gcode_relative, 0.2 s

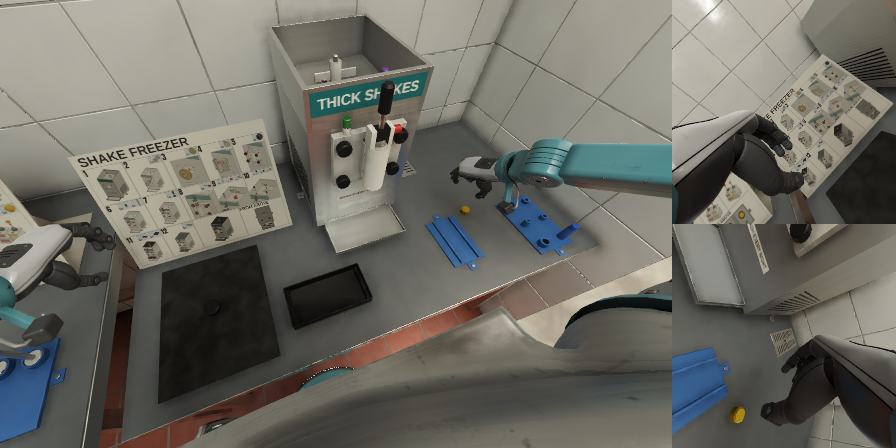R 446 -513 853, 13 -34 -93, 94 34 1, 35, tips 15 12 124, 15 81 125, 6 43 74. L 449 278 969, 31 -5 -95, -94 16 -31, 36, tips 16 -21 124, 24 -72 125, 6 -72 125. Base. Camera 139 -25 1343, 53 -20 -82, -35 -94 0

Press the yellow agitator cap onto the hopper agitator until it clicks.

T1 G91 G1 X-3.9 Y-21.2 Z-35.4 A0.8 B0.8 C-2.8 S34.8
